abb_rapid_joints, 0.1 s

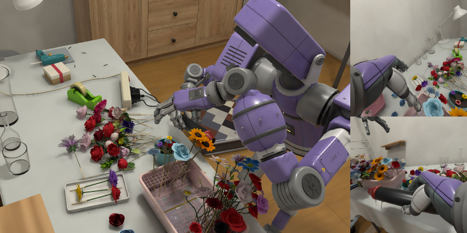R joints -16 0 67 128 110 -82 -25, 184 -318 787, 27 70 -67, 96 -18 20, 40, tips 14 18 124, 21 74 125, 4 73 125, -13 70 122. L joints 117 7 -54 114 61 -88 56, 425 -161 1051, 0 -30 -95, -73 66 -20, 96, tips 15 12 123, 21 -106 124, 4 -106 125, -13 -107 122. Torso joints 302. Base. Camera 1058 392 1737, -58 -52 -63, -70 71 6
T_ROB_R: MoveAbsJ [-16.4,0.0,67.2,127.9,109.8,-81.9,-24.6], vmax, fine, tool0;
T_ROB_R: g_MoveTo 40.3;
T_ROB_R: Set_thumb [13.9,18.4,124.2];
T_ROB_R: Set_index [20.7,73.9,125.4];
T_ROB_R: Set_middle [3.9,73.5,124.9];
T_ROB_R: Set_ring [-12.7,69.8,121.6];
T_ROB_L: MoveAbsJ [116.7,7.2,-54.0,113.9,60.9,-88.4,56.3], vmax, fine, tool0;
T_ROB_L: g_MoveTo 96.0;
T_ROB_L: Set_thumb [15.0,12.0,123.1];
T_ROB_L: Set_index [21.1,-105.7,124.2];
T_ROB_L: Set_middle [4.0,-106.2,125.3];
T_ROB_L: Set_ring [-12.5,-106.9,121.5];
Set_torso [302.4];
Set_base [0.0,0.0,0.0];

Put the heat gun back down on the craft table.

T_ROB_R: MoveAbsJ [-14.1,1.1,61.6,128.2,104.9,-78.6,-18.5], vmax, fine, tool0;
T_ROB_R: g_MoveTo 25.6;
T_ROB_R: Set_thumb [17.9,51.3,114.2];
T_ROB_R: Set_index [20.2,55.2,120.6];
T_ROB_R: Set_middle [4.5,66.1,123.5];
T_ROB_R: Set_ring [-12.4,66.6,121.1];
Set_base [-0.1,0.0,0.0];
